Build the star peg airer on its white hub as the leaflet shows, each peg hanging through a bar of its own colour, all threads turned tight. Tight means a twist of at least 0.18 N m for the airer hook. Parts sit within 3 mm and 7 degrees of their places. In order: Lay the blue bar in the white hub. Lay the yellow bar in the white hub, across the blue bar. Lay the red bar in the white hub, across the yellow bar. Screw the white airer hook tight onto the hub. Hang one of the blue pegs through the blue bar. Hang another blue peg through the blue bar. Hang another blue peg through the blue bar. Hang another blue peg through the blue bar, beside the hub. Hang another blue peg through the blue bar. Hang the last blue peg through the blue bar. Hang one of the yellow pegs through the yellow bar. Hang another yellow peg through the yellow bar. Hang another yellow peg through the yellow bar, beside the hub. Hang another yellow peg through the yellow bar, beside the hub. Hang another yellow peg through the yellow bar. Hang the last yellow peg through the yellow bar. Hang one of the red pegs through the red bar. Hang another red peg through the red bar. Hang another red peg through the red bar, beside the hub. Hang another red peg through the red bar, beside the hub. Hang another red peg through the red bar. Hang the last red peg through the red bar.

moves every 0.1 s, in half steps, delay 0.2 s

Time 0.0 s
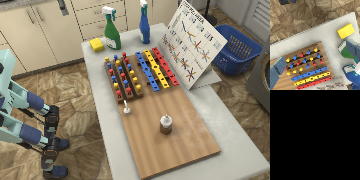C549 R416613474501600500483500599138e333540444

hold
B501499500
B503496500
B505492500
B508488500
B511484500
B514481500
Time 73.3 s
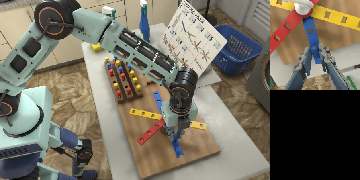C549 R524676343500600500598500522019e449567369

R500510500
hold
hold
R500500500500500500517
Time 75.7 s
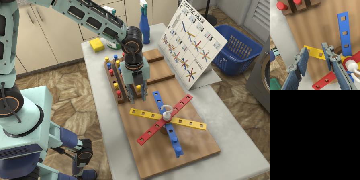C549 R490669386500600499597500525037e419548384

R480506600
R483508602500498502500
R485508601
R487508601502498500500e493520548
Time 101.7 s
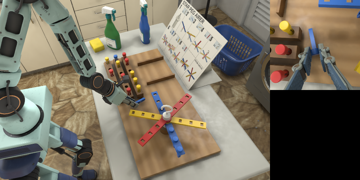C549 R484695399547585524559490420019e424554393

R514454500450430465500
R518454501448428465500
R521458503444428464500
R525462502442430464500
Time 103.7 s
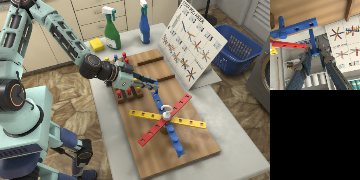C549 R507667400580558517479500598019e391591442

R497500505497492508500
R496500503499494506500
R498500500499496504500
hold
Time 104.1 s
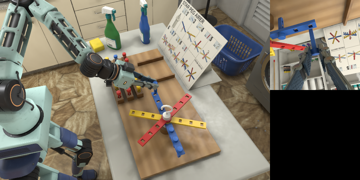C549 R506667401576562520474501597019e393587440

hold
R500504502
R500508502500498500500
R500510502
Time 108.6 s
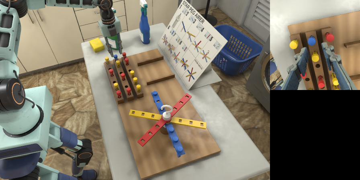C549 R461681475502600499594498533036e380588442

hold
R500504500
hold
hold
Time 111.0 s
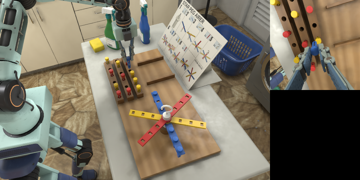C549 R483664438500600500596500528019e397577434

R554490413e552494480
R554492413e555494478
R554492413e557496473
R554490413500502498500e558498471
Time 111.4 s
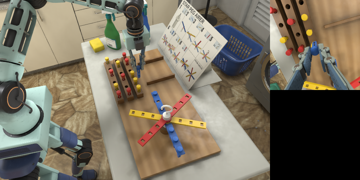C549 R493662422499600500596501528019e406576430

R554492413e560502469
R554500413e564506468
R547512424e556512471
R533526447e542516482
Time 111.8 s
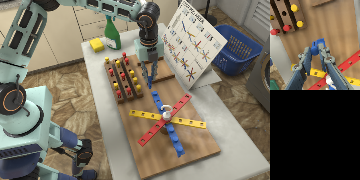C549 R505660402500600500596500527019e420575424

R518530469
R506518489
hold
hold
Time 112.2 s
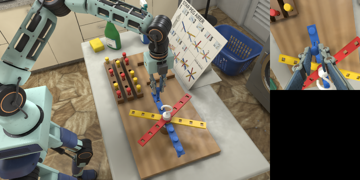C549 R512665392500600500596500527019e430578419

hold
R502502500500502500500
R504508497
R502516498
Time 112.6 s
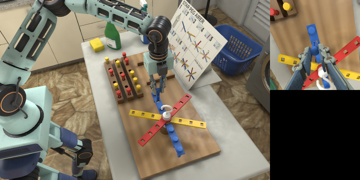C549 R512666392500600500596500526019e430578419

R500524498
R500534500
R500540500
R500542500
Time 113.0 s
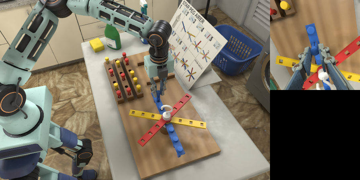C549 R512671391500600500597500526019e431580419

R500540500
R500532498e509518507
R500522498
R498510500
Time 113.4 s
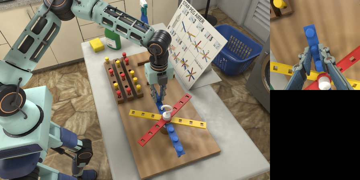C549 R512679391500600500597500526019e433583420

hold
hold
hold
R500500500500500500517
hold
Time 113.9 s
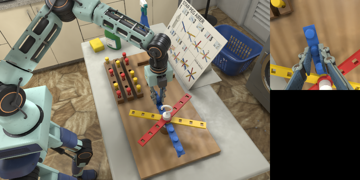C549 R512681391500600500597500526019e433585421

hold
hold
R500496500
R498472502
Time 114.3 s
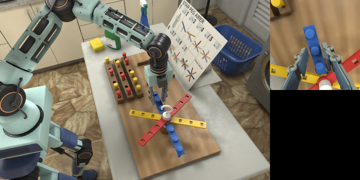C549 R512681391500600500597500526036e433585421

R494450511
R473458534
R454480559500498500500e446484528
R444500571e439492535
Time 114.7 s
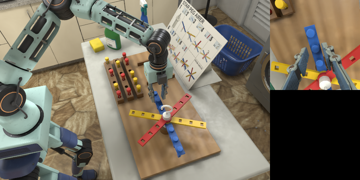C549 R511674393501600500597499526036e429580421

R444512571500498502500e440496533
R445522569500498502500e446502530
R447530566500496502500
R459540551
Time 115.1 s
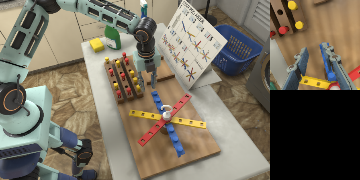C549 R500674406501600500596499527036e418579427

R472548532
R488548514500500500500
R497538505
R500522500
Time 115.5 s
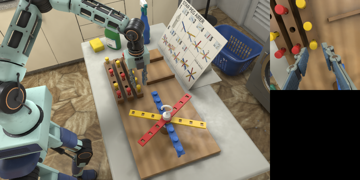C549 R491683418500600500596500529036e411581432

hold
hold
hold
R500500498500500500464
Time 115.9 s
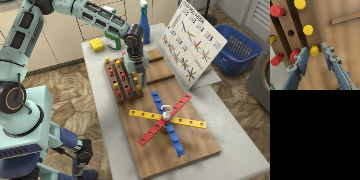C549 R491688418500600500596500529036e412583433

hold
R500500500
hold
hold
hold
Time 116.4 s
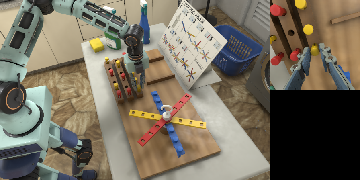C549 R491688418500600500596500529020e412583433

R500482500e494498501
R500450500e487484496
R505424495500494500500e487468484
R514412488500486500500e496462476
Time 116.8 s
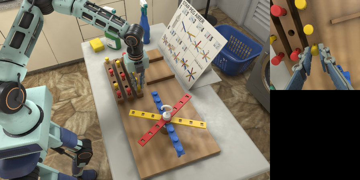C549 R491686418500600500596500529019e411583433

R532420471500480500500
R552436452500474500500
R566458438500470502500
R573476431500468500500
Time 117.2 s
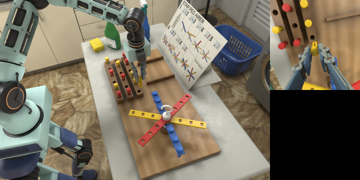C549 R494669415501600500593499538019e410575429

R576486428500466498500e572506457
R573490431502466498500e570512457
R573492431502466498500e570514453
R574490428500464498500
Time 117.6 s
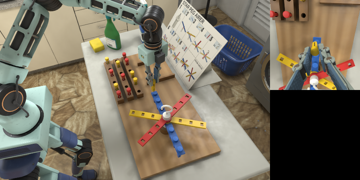C549 R509662400500600500581500559019e425574419

R574490428500464498500
R574490428500466498500
R574492428502468498500
R574492428502468498500
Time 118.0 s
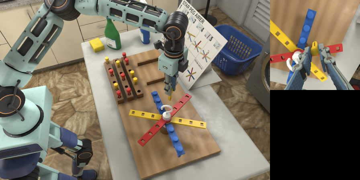C549 R525660384500600500562500579019e441578407

R574496426500468498500
R576502428499470496500e563554418
R564514440501474496500
R541530460502482498500
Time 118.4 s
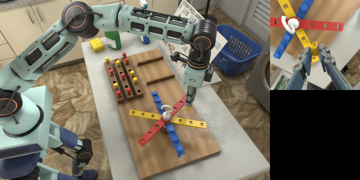C549 R541658368500600499541501591019e456585389

R521528481502490498500
R509514495
hold
hold
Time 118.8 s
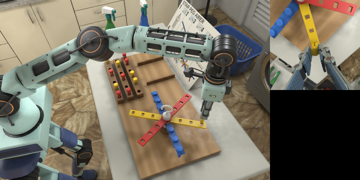C549 R551663358501600500527499596019e465595376

hold
R500506500
R500512498
R500518500
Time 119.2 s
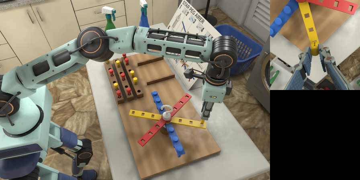C549 R552663358501600500526499596019e465595377

R500524500
R500534500
R502542500
R502544500498500498500
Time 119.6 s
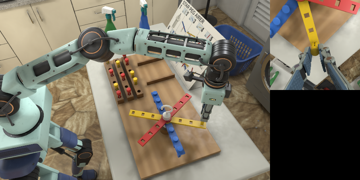C549 R552668358501600500526499596019e465597378

R500542500
R500530502
R500522500
hold
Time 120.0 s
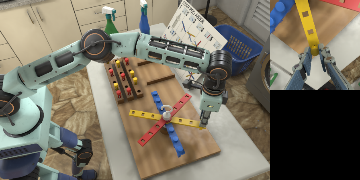C549 R552677358502600500526500596019e466600380

R500502500
hold
hold
R500500500500500500517
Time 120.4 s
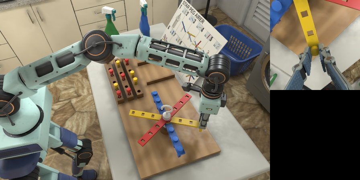C549 R552679358502600499526500596019e466600380

hold
hold
hold
R500494500
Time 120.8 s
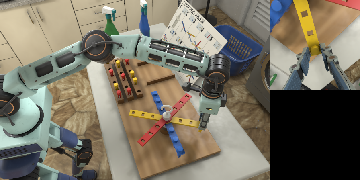C549 R552679358502600499526500596036e466600380

R498468502500504502500
R491440509500508502500
R470442531500516500500e472456543
R448460556500522500500e455448577
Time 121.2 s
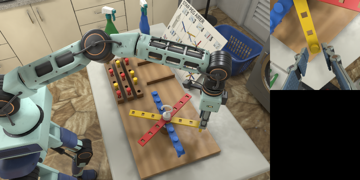C549 R552674359501600500528500596036e465599379

R434482574500526500500
R431500577500528502500
R429508577500530502500
R431508577498530502500
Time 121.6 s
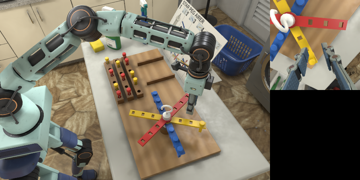C549 R538667374502600500547499588036e453585397

R429508579498530502500e438482570
R429508579500532502500e437486564
R429508577501532504500e436486556
R430508575501530504500e437490552
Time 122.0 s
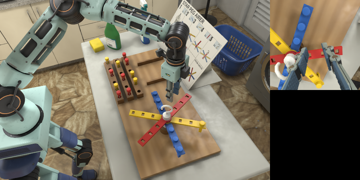C549 R525669389502600500564499577036e442581409

R429510577500532502500
R430508575498530502500
R431510577498530502500
R431516577500530502500e433504540
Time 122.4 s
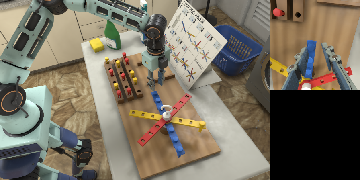C549 R509671406501600500581499559036e427578421

R431522577500528502500e435510538
R436528570500526502500e440514533
R446542559500522502500
R461554540500518502500
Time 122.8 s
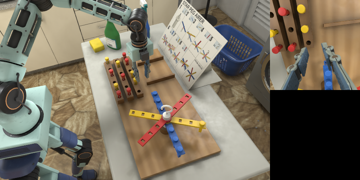C549 R494675423501600500592499540036e412578430

R481554521500510502500
R493546507
R500526500
hold
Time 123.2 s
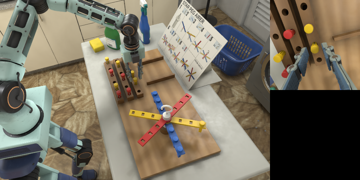C549 R487686431500600500596500529036e405583435

R500500500
hold
R500500500500500500464
hold
hold
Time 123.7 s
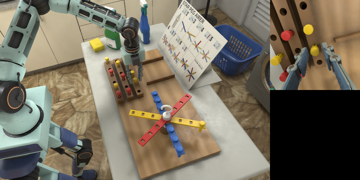C549 R487688431500600500596500529036e406584436

hold
hold
hold
R500494500
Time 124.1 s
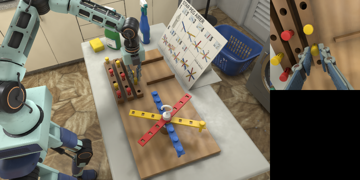C549 R487688431500600500596500529019e406584436

R500466500e490488498
R502436498e484476490
R513422482500492500500e499466480
R531424463500482500500e518464471
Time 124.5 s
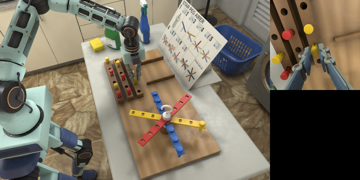C549 R487683431500600500596500529019e404581435

R548440442500474502500e541470466
R556458429500470502500e555480464
R562470424500470500500e559486463
R563474422500468498500e561490461
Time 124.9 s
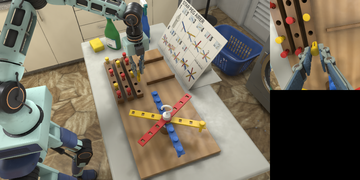C549 R495668421500600500590500543019e412575427

R565478422500466498500e563494458
R565480420500466500500e566498454
R565482420500466500500e565502450
R563484420502464498500e561504448
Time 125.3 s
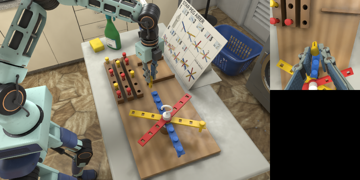C549 R507663406500600500579500562019e422573421

R565484420502464498500
R565486420500466498500
R565490422500468498500
R565494420500468498500
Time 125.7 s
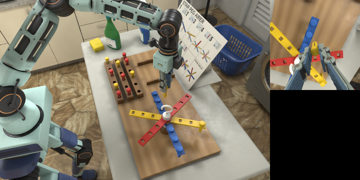C549 R521659387500600500559500581019e437575409

R563502420500470498500e563532436
R560512424502474498500e558540439
R544526445502480498500
R526534468500486498500
